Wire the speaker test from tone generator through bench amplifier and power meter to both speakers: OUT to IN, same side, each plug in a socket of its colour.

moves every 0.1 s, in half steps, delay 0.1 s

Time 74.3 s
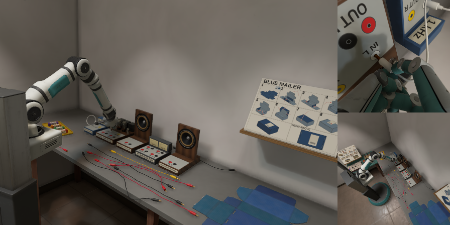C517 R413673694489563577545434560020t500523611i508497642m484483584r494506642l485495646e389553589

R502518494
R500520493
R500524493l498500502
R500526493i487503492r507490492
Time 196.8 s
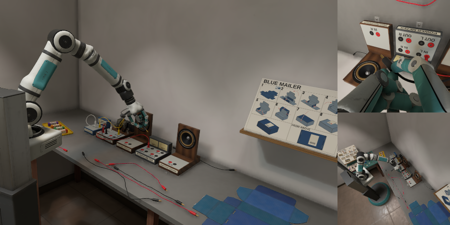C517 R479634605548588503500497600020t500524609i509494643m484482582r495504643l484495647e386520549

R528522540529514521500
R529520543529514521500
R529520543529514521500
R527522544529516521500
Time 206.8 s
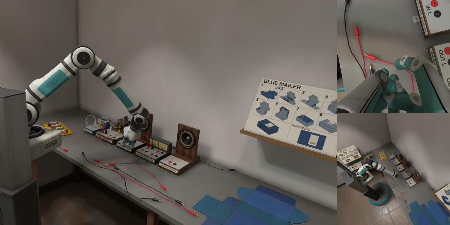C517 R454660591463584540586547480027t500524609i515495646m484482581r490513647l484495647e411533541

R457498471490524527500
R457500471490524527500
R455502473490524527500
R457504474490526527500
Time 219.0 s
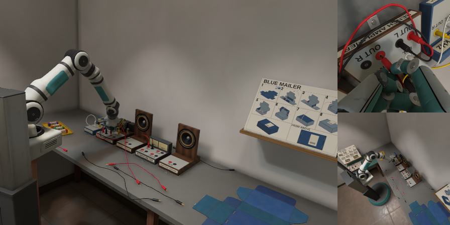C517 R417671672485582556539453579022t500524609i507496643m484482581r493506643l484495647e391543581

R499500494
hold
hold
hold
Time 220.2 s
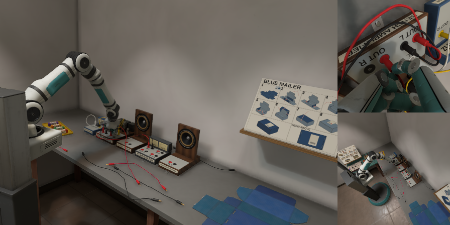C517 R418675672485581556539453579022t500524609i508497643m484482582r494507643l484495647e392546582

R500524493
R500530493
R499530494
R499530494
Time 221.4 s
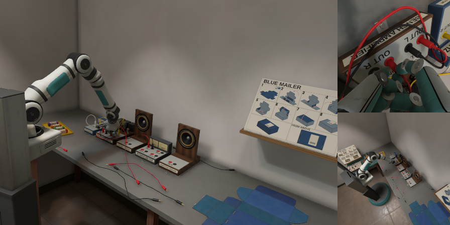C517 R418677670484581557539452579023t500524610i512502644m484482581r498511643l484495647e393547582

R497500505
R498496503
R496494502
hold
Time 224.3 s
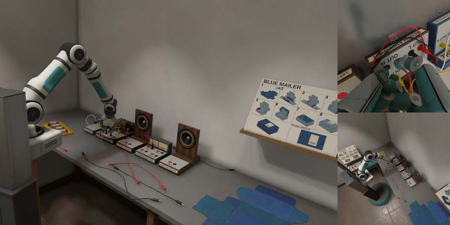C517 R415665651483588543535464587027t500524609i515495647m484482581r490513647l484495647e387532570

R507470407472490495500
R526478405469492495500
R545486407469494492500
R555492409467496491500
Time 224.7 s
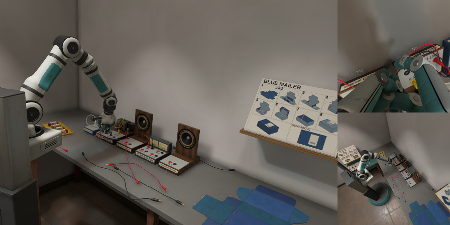C517 R418660633484595526529479593027t500524609i515495647m484482582r490513647l484495647e385526563

R561496411467498488500
R564496413465498487500
R563496415466498486500
R566498414464500484500
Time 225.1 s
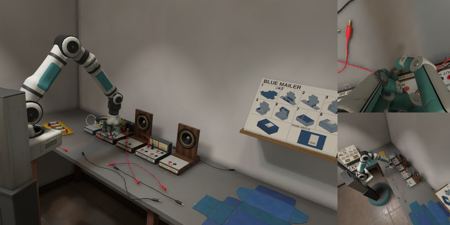C517 R431660614492600502526500596027t500524610i515495647m484481581r490513647l484495647e387525560

R565500416464500484500
R564500418463498483500
R561500418464498482500
R561500418465498480500
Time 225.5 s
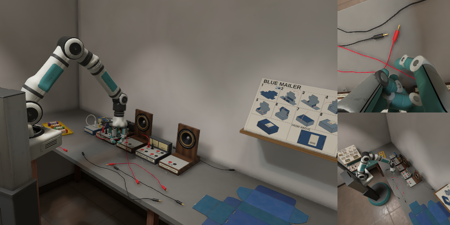C517 R447660593505596474527524593027t500524609i515495647m484482582r490513647l484495647e392527559

R559504421464498479500
R557508427462498480500
R552518434464496482500
R549528442464494482500
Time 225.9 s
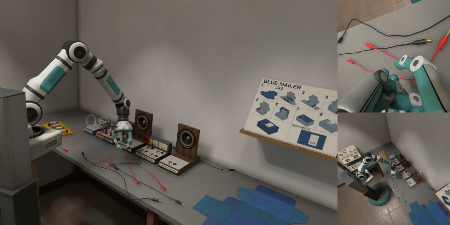C517 R459661577517585450530543585027t500524610i515495647m484481581r490513647l484495647e398532562

R542544451464490482500
R538558461466488483500
R533568472467486484500
R526570477472486485500
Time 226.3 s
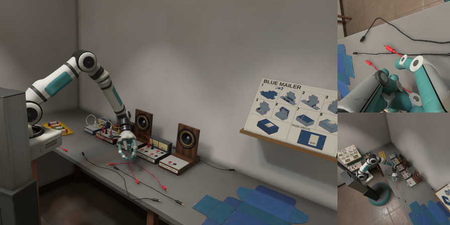C517 R467670568529570435530558575027t500524609i515495647m484482582r490513647l484495647e404542568

R518556486479488488500
R511538491486492492500
R505518493
R500506497497498498500
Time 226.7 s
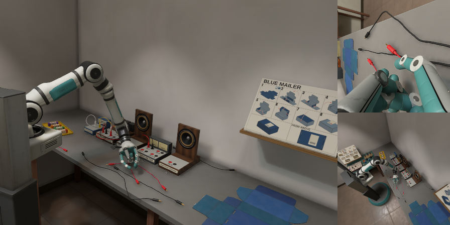C517 R471681565539557428530566569027t500524609i515495647m484482581r490513647l484495647e410556575

hold
hold
R505504489
R512510477500502500500
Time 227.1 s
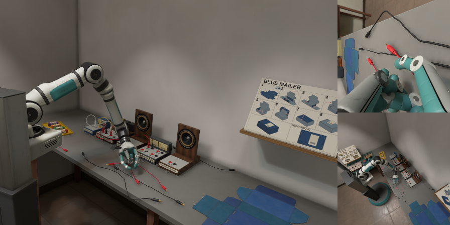C517 R472682564539556428530567568027t500524609i515495647m484482582r490513647l484495647e410557576

R520516462
R524522453503502500500
R524526453503502500500
R518528461500502500500
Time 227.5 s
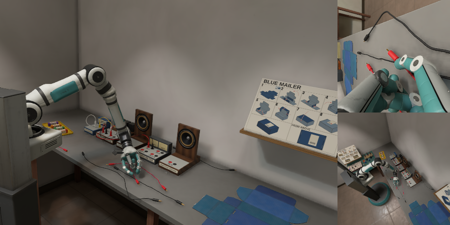C517 R476686557538557427531566568027t500524609i515495647m484482581r490513647l484495647e414559573

R512526477
R505524489
R502518494
R500510497
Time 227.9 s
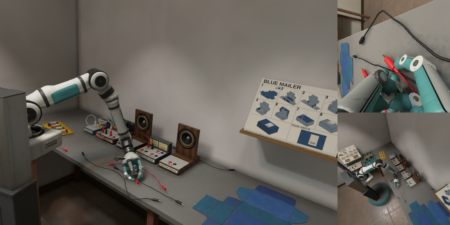C517 R478691552538557427531566568026t500524609i514494646m484482581r490512646l484495647e418564571

Ri503503501r501504501
Ri506506501r503507502
R498504496i508509502r504511503
Ri510508503r504513504
Ri496510499r510499499
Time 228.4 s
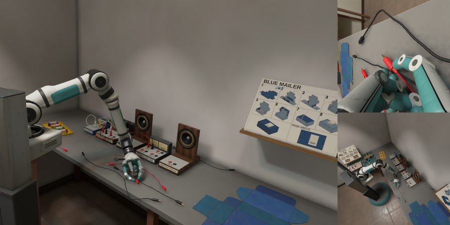C517 R478692552538556427532566568026t500524609i514493646m484482581r490511646l484495647e419565571

Ri489510492r512492492
hold
Ri496506496r507498496
Ri500507498r507501498
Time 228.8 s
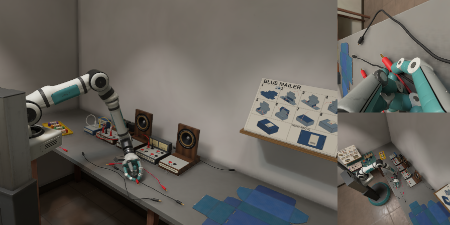C517 R478692552538557427531567568022t500524609i508496643m484482581r493506643l484495647e419565571

Ri500507499r506502499
R498502499i501506500r506503500
Ri501506500r505503500
Ri502505500r504504500
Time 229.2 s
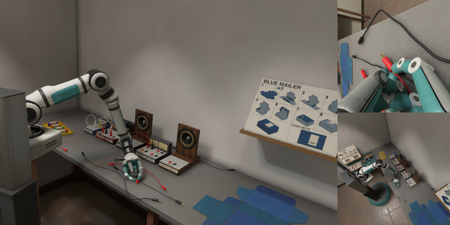C517 R478692552538557427532566568022t500524609i508496643m484482581r494507644l484495647e419565571

hold
Ri503505501r503505501
Ri504504502
Ri505504502r502506502
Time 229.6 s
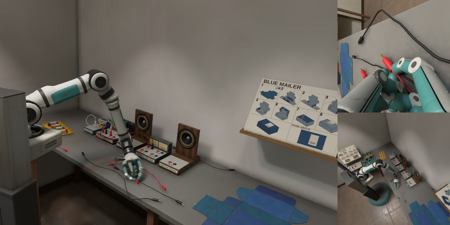C517 R478692552538557427532566568022t500524610i508496643m484481581r493507643l484495647e419565571

Ri506503503r501506503
Ri489507491r510491491
hold
hold
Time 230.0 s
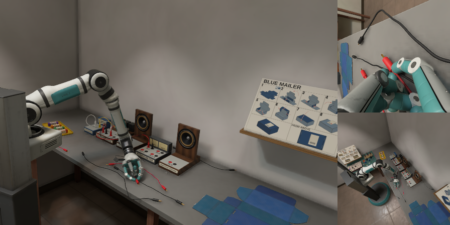C517 R478692552538557427531566568022t500524609i508496643m484482582r493506643l484495647e419565571

Ri491507493r510493493
Ri491508493r510494493
hold
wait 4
R497490498500502500500
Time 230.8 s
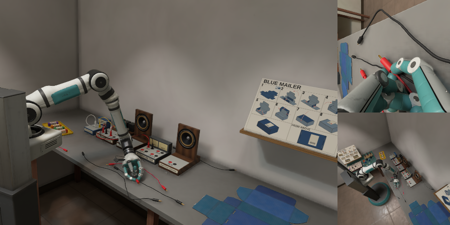C517 R478692552538557427531566568022t500524609i507496642m484482582r493506642l484495647e419565571

R498478499502502501500
R499460502504502501500
R499444504510504500500
R500430510519508501500
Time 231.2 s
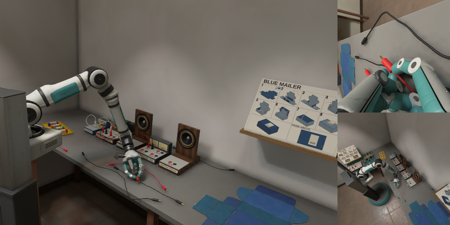C517 R478685553536560428533564570022t500524610i508497642m484482581r494507643l484495647e417558569

R501424516524512505500
R503424520530514507500
R505430523533514506500
R508436530535514506500
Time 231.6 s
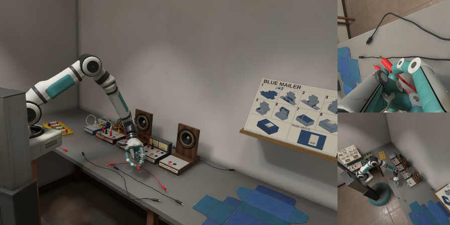C517 R479670558528575440537549579022t500524609i508497642m484482582r494507643l484495647e410542560

R510446537535512506500
R514454542535512506500
R518460547535512506500
R522468552538510505500
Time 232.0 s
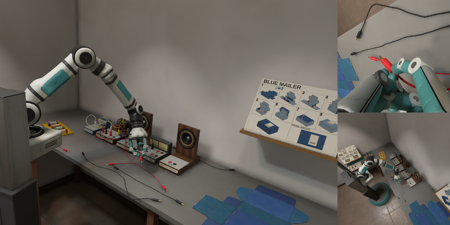C517 R481661566521588457543532585022t500524609i508497642m484482581r494507643l484495647e407535555

R524474556538508505500
R524478559536508504500
R527480561536508504500
R528482564538508502500
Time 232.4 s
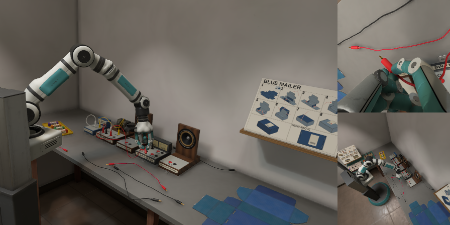C517 R487656580515597481548509587022t500524609i508497642m484482581r494507643l484495647e406533552

R527482566538508502500
R527482566538508502500
R527484566538508502500
R526484567538506502500
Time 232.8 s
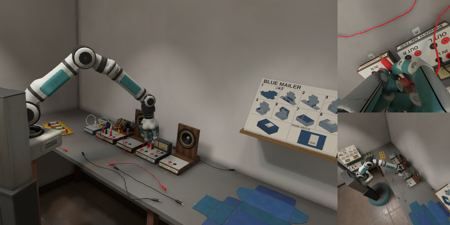C517 R493652595513599507553487584022t500524609i508497642m484482582r494507643l484495647e409535551

R526484567539508501500
R527486569539508501500
R526490567539508501500
R522504562539508501500
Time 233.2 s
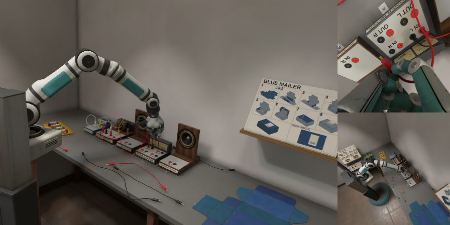C517 R500649613514592537558462572022t500524610i508497642m484481581r494507643l484495647e413539551

R516518553536510501500
R510538541535512503500
R505552528532512503500
R500564514528510503500
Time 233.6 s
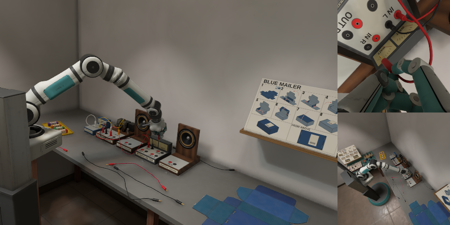C517 R503654623516582556564449557022t500524609i508497642m484482582r494507643l484495647e417544552

R497564508525510503500
R495550504518508503500
R496532502512504501500
R496514502507502500500
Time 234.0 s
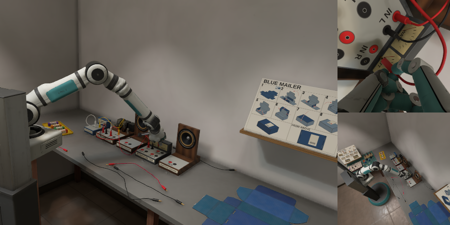C517 R504667625518572567568442544022t500524610i508497642m484481581r494507643l484495647e423553552

hold
hold
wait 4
R496496499
hold
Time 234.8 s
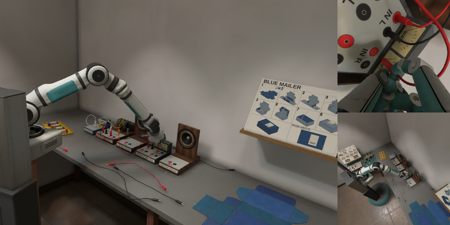C517 R504668625518571568568441543022t500524609i508497642m484482581r494507643l484495647e424554552

hold
hold
R497506498493500503500
R495514497487500505500
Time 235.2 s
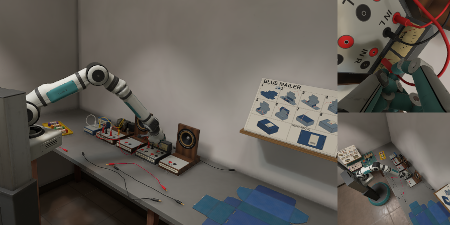C517 R503668625518573566569443544022t500524609i508497642m484482582r494507643l484495647e423554553

R497514498
R502510501496500502500
R503506502
R503504502
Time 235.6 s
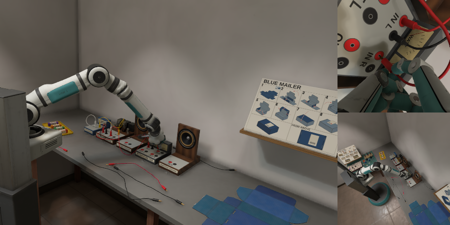C517 R504671625516576563570446547022t500524609i508497642m484482581r494507643l484495647e424556554

R500504500
R497502498
R497500498
hold
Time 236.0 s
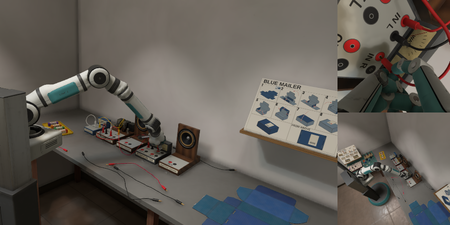C517 R504672626516576563570447547022t500524609i508497642m484482581r494507643l484495647e424557554

hold
R498500499
R497504498
R497508498
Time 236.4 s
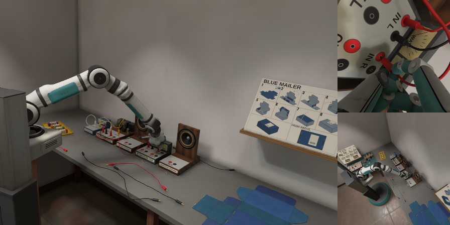C517 R504673626516576563570446547022t500524609i508497642m484482582r494507643l484495647e425557554

R497514498
R498516496
R498516496
R496518495
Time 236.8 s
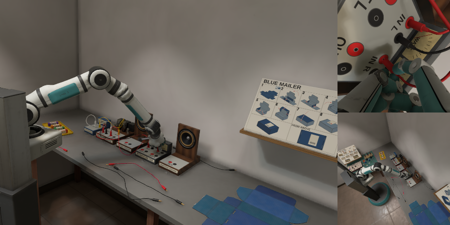C517 R504675625516576563570446547022t500524610i509499643m484481581r495509643l484495647e426559554

R495522494
R496522495
R495524494
R496526495
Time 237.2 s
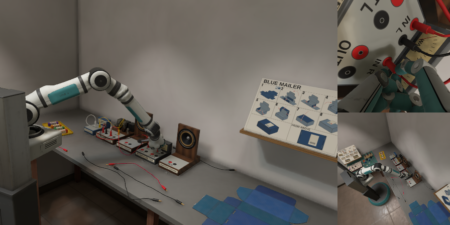C517 R504677624516575564570445547024t500524609i512503643m484482582r498512643l484495647e426560554

R495526497497500500500
hold
hold
R497518500
